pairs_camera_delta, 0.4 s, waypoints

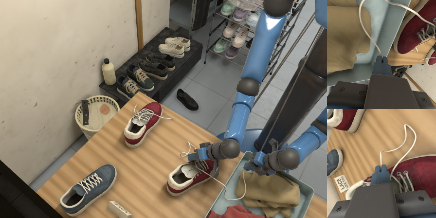R 123 213 1252, -59 27 76, 79 1 61, 2. L 361 246 1212, -40 30 86, -78 -60 -16, 2. Base. Camera 2039, 2 -59 -81

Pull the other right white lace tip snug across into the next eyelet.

R: position x=+0 y=+0 z=+0 rotation rx=+0.0 ry=+0.1 rz=-0.1 grip=+11 | L: position x=+0 y=+0 z=+0 grip=-2 | base forward=+0 left=+0 turn_left=+0.0
